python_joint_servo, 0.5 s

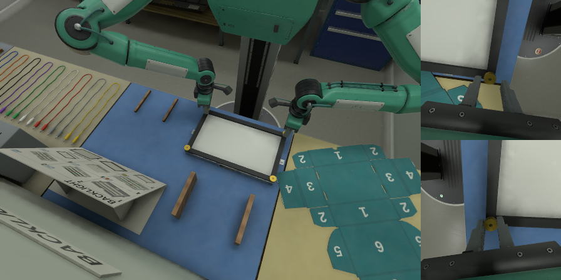R joints 82 24 -135 133 -132 63 -161, 279 -119 817, 0 0 -100, 97 23 0, 22. L joints 25 58 -70 139 41 -88 164, 279 225 839, 0 -1 -100, -100 3 0, 35. Torso joints 713. Base. Camera 793 131 1549, -44 -21 -87, -38 93 -3
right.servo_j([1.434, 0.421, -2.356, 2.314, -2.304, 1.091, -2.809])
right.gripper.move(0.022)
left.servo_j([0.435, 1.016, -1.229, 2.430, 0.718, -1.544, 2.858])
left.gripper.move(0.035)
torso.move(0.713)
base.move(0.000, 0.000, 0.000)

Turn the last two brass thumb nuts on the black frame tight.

right.servo_j([1.431, 0.421, -2.357, 2.310, -2.308, 1.089, -2.809])
right.gripper.move(0.000)
left.servo_j([0.410, 1.001, -1.243, 2.380, 0.681, -1.506, 2.840])
